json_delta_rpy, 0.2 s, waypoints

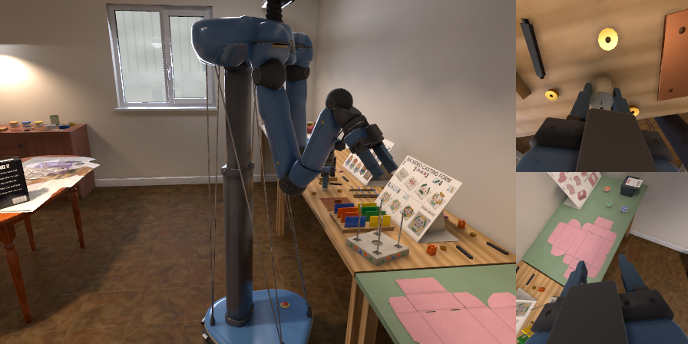R 463 -436 1257, 61 -35 -71, -50 -87 0, 60. L 208 546 840, 0 0 -100, 1 -100 0, 39. Base. Camera 413 -1328 1523, -30 90 -31, 95 32 1

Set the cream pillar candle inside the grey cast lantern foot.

{"right": {"position": {"x": -0.2, "y": 0.1, "z": -0.7}}, "left": {"position": {"x": 8.4, "y": -13.3, "z": 40.4}, "rotation": {"roll": 0.0, "pitch": -0.2, "yaw": -0.5}, "grip": 0.35}, "base": {"forward": -0.8, "left": -0.4, "turn_left": 0.0}}
